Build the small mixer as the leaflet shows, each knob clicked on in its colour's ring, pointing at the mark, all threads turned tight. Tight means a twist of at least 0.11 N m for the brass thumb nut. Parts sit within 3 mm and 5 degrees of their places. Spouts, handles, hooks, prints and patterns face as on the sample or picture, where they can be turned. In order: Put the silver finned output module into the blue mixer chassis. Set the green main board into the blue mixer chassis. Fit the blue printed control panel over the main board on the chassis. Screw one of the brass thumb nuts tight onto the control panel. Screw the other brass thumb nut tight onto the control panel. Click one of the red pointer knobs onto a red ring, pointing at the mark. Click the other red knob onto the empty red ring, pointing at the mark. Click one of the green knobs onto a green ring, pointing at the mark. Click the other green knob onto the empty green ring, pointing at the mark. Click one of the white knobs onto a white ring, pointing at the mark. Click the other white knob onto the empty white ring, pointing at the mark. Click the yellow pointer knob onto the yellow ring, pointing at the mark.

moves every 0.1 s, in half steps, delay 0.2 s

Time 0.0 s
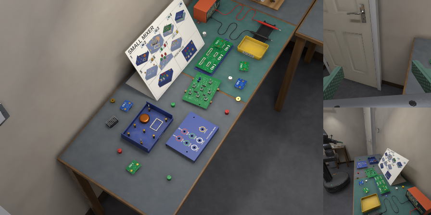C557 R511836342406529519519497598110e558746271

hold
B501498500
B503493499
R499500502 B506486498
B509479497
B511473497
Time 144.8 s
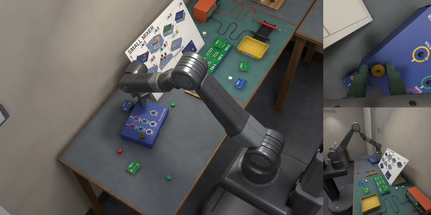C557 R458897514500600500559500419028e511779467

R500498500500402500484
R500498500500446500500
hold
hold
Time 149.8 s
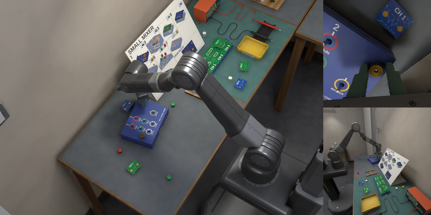C557 R458897515500600500460500592028e511779467

R502498499498388501500
R502500499498390501500
R502498499500390500500
R502498499500388500500
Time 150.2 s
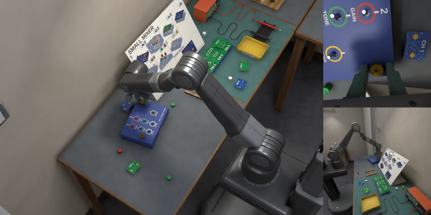C557 R458897515499600500405499531028e512779467

R502498499500388500500
R503500500500388500500
R502500499500388500500
R502498499500392500484
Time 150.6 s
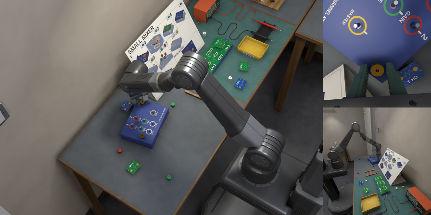C557 R458897515500600500414500449028e512779467

R502498499500428500500
R500498500500472500500
R500498500500494500500
hold
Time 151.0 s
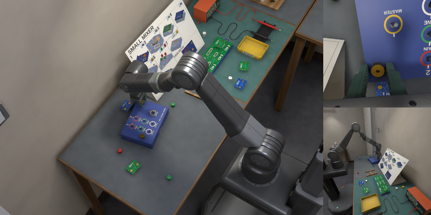C557 R458897514500600500461500408028e512779467

hold
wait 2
R503498500500548500500
R503498500500594500500
R503498500500612500500
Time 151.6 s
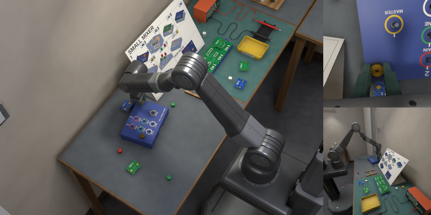C557 R458897514500600500458500409019e511779467

R503498500502614499500
R503498500502614499500
R503500500501612502504
R502500499501614502500
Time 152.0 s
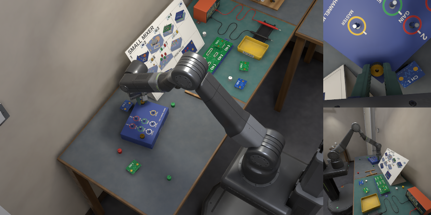C557 R458897515500600500405500470020e511779467

R502498499500614500500
R500498500500612500500
R500498500500612500500
R500498500500614500500
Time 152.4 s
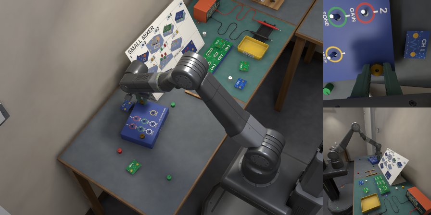C557 R459897515500600500414500551020e512779467

R498498501501614502500
R498498501503612500500
R498498501503606500500
R500498503501566502500
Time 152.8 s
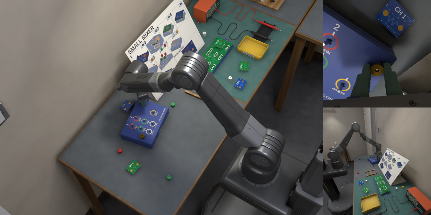C557 R459897514500600500482500598021e512779467

R501498502501524502500
hold
hold
R501498502500498500511
